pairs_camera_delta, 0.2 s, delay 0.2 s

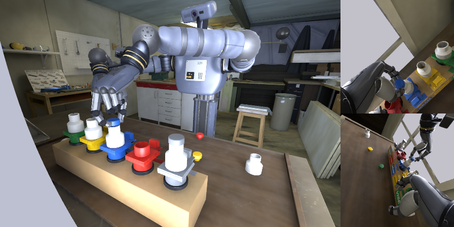R -235 -20 608, 0 96 29, 44 26 -86, 54, tips 15 12 125, 23 81 125, 6 81 126, -10 40 66, -21 39 60. L -146 16 387, -2 96 28, 66 -19 73, 23, tips 16 -24 124, 22 -62 126, 6 -62 124, -10 -43 56, -22 -42 51. Base. Camera 321, 0 -96 -29

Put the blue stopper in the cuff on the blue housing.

R: position x=+0 y=+1 z=-1 grip=+1 thumb thumb_x=+0 thumb_y=+0 thumb_z=+0 index index_x=+0 index_y=+0 index_z=+0 middle middle_x=+0 middle_y=+0 middle_z=+0 ring ring_x=+0 ring_y=+0 ring_z=+0 little little_x=+0 little_y=+0 little_z=+0 | L: position x=+1 y=+18 z=+5 rotation rx=+0.1 ry=+0.1 rz=-0.5 grip=-15 thumb thumb_x=+3 thumb_y=-36 thumb_z=-14 index index_x=-2 index_y=+21 index_z=-9 middle middle_x=+0 middle_y=+13 middle_z=-6 ring ring_x=+0 ring_y=+1 ring_z=+0 little little_x=+0 little_y=+0 little_z=+0 | base forward=+0 left=+0 turn_left=+0.0
